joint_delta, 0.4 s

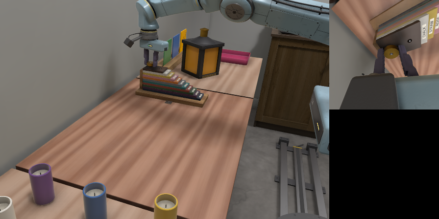R joints -4 74 -34 37 8 88 61, 773 -62 121, 0 1 -100, -97 24 0, 29. Torso joints 541. Base. Camera 357 951 459, 28 -85 -44, -94 -34 5

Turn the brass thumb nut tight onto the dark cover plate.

R487498457527545494727490 B500500500
